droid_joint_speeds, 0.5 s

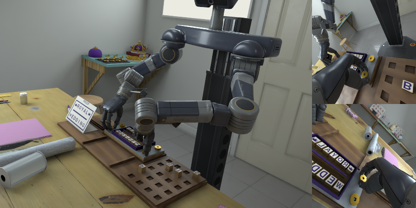R joints 60 54 -97 117 23 -75 52, 461 -149 51, 6 1 -100, 99 10 6, 16, tips 16 32 123, 24 60 125, 6 66 126, -10 43 56, -22 42 51. L joints 28 72 -84 63 111 -93 -98, 464 95 51, -5 -4 -100, 67 74 -6, 17, tips 16 -31 124, 24 -61 125, 7 -65 125, -10 -43 56, -22 -42 51. Torso joints 488. Base. Camera 1062 742 530, -66 -69 -32, -74 66 10

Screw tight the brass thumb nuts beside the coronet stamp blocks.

[-0.07, -0.06, 0.02, 0.00, -0.12, -0.16, 0.16, 0.99, -0.002, 0.000, 0.001, 0.000, 0.000, 0.000, 0.000, 0.000, 0.000, 0.000, 0.000, 0.000, 0.000, 0.000, 0.000, -0.13, 0.05, -0.03, -0.14, 0.03, -0.14, -0.25, 0.98, 0.000, 0.000, 0.000, 0.000, 0.000, 0.000, 0.000, 0.000, 0.000, 0.000, 0.000, 0.000, 0.000, 0.000, 0.000, 0.000, 0.000, 0.000, 0.000]
